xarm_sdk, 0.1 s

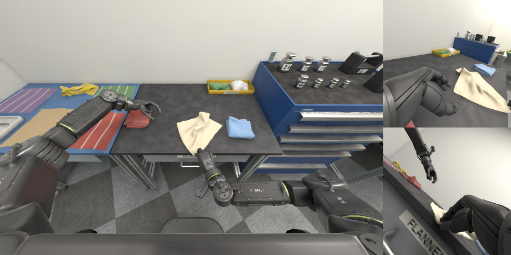R 412 -27 810, 68 25 -69, 65 24 72, 0, tips 11 33 105, 19 41 105, 3 46 107, -8 34 52, -17 33 48. L 583 177 901, -38 -67 -64, -87 50 0, 37, tips 13 -15 104, 20 -64 106, 5 -64 105, -8 -34 55, -18 -33 50. Base. Head 0 50. Camera 130 1 1347, 64 0 -77, 0 -100 0
right.set_servo_cartesian([412.3, -27.2, 810.2, 133.8, -0.1, 110.5])
right.set_gripper_position(0)
right.move_thumb(10.7, 32.8, 105.5)
right.move_index(18.9, 41.3, 105.3)
right.move_middle(3.5, 45.6, 107.3)
right.move_ring(-8.2, 33.8, 52.2)
right.move_little(-17.3, 32.8, 47.8)
left.set_servo_cartesian([583.0, 177.2, 901.1, -179.8, -50.1, -120.0])
left.set_gripper_position(387)
left.move_thumb(12.7, -14.7, 104.5)
left.move_index(20.2, -63.7, 105.5)
left.move_middle(5.1, -64.1, 105.0)
left.move_ring(-8.4, -33.7, 55.3)
left.move_little(-17.9, -32.8, 49.9)
base.move(0.0, 0.0, 0.0)
head.move(-0.1, 50.1)

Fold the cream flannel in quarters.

right.set_servo_cartesian([414.1, -27.9, 815.6, 134.3, -0.3, 110.0])
right.move_thumb(14.3, 51.4, 98.6)
right.move_index(16.9, 31.7, 101.3)
right.move_middle(4.1, 33.7, 101.5)
right.move_ring(-8.3, 33.9, 51.0)
right.move_little(-17.3, 32.8, 45.8)
left.set_servo_cartesian([583.2, 177.0, 901.0, -179.8, -50.1, -120.0])
left.set_gripper_position(388)
left.move_thumb(12.8, -14.4, 104.5)
left.move_index(20.2, -63.7, 105.6)
left.move_middle(5.1, -63.4, 104.4)
left.move_ring(-8.4, -33.7, 55.1)
left.move_little(-17.6, -32.8, 49.9)
base.move(0.0, -0.1, 0.0)
head.move(0.0, 50.1)
